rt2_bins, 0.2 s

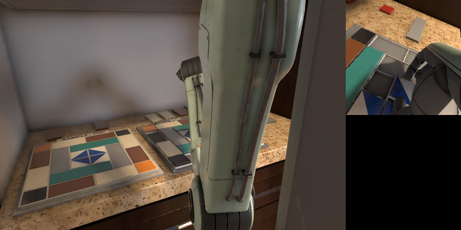R 502 -211 27, 29 13 -95, 3 -99 -13, 26, tips 22 25 130, 23 85 131, 8 54 76, -14 52 68. Base. Camera -129 171 341, 88 -36 -32, -39 -92 -3

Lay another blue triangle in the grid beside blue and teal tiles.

0 128 128 123 128 128 128 232 128 128 128 128 128 128 128 128 128 128 128 128 128 128 128
